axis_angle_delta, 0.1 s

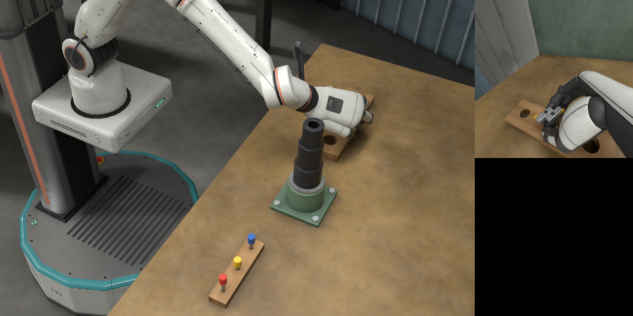R 722 181 57, -12 64 -75, 98 18 0, 31, tips 22 39 176, 33 91 178, 8 91 177, -14 58 83, -30 58 75. Base. Camera 1048 -981 1043, -34 62 -70, 88 48 0

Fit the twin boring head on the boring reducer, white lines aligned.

position: 0.0 0.0 0.6; rotation: -0.96 -0.28 0.02 0.3; gripper: 1.6; thumb: 0.3 3.1 -1.0; index: -0.2 -1.7 -0.5; middle: 0.0 -1.4 -0.6; ring: 0.0 0.1 -0.1; little: 0.0 0.1 -0.2
base: 0.0 0.0 0.0
